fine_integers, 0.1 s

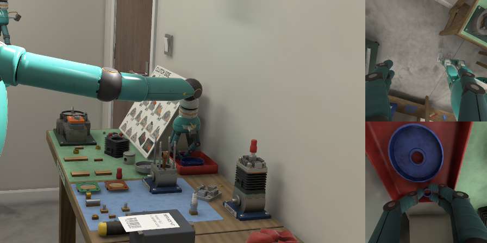R 617 -375 31, 12 22 -97, -93 35 -4, 8, tips 0 -13 146, 12 12 146, -12 13 146. L 308 407 303, 0 0 -100, 0 -100 0, 126, tips 0 75 145, 12 -74 147, -12 -74 147. Base. Camera -516 -1712 544, 63 75 -22, 77 -63 6
61703,-37501,3150,-16601,23921,1643,847,0,-1300,14553,1152,1242,14605,-1151,1273,14577,30837,40670,30309,-31404,0,-9,12610,0,7515,14544,1152,-7409,14653,-1151,-7409,14653,0,0,0

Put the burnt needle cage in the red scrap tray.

61680,-37364,2349,-16593,23935,1602,0,0,-203,14096,1152,609,14379,-1152,468,14246,30841,40691,30312,-31409,-1,-4,12610,0,7515,14544,1152,-7410,14652,-1152,-7410,14652,-16,0,-2
